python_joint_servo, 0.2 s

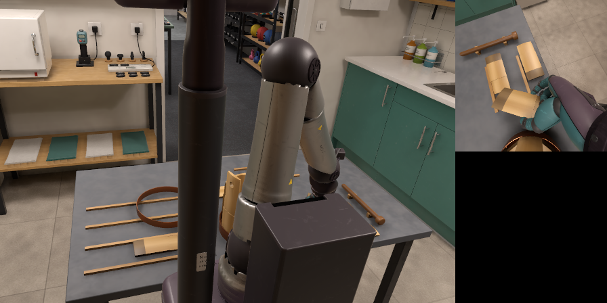R joints 37 15 -20 130 21 14 69, 314 -310 83, 67 9 -74, -52 -66 -55, 34, tips 14 14 124, 15 80 126, 6 45 63, -10 43 56, -22 41 51. Torso joints 669. Base. Camera -422 251 729, 83 -30 -47, -31 -95 7
arm.servo_j([0.640, 0.260, -0.357, 2.260, 0.372, 0.243, 1.211])
arm.gripper.move(0.034)
arm.move_thumb(0.014, 0.014, 0.124)
arm.move_index(0.015, 0.080, 0.126)
arm.move_middle(0.006, 0.045, 0.063)
arm.move_ring(-0.010, 0.043, 0.056)
arm.move_little(-0.022, 0.041, 0.051)
torso.move(0.669)
base.move(0.000, 0.000, 0.000)

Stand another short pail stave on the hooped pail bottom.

arm.servo_j([0.646, 0.243, -0.436, 2.218, 0.374, 0.454, 1.315])
arm.gripper.move(0.019)
arm.move_thumb(0.015, 0.027, 0.123)
arm.move_index(0.016, 0.067, 0.124)
arm.move_ring(-0.010, 0.043, 0.055)
arm.move_little(-0.021, 0.041, 0.051)
